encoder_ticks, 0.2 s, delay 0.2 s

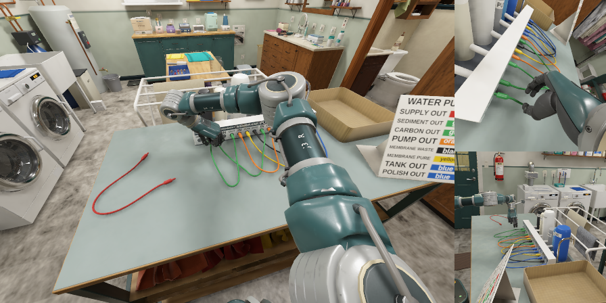R joints 103 38 -115 77 -97 107 -22, 584 -306 932, 11 -5 -99, -50 -86 -2, 22, tips 15 30 124, 24 66 125, 6 66 125, -10 40 66, -21 39 59. Torso joints 648. Base. Head -36 43. Camera 121 -53 1375, 59 -43 -68, -59 -81 0
3215,2481,742,2928,948,3262,1793,22,15,30,124,24,66,125,6,66,125,-10,40,66,-21,39,59,648,0,0,2048,1639,2536

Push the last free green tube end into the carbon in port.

3158,2411,740,2762,951,3249,1802,15,15,28,125,24,65,125,6,65,125,-10,40,66,-21,39,60,648,0,0,2048,1640,2536
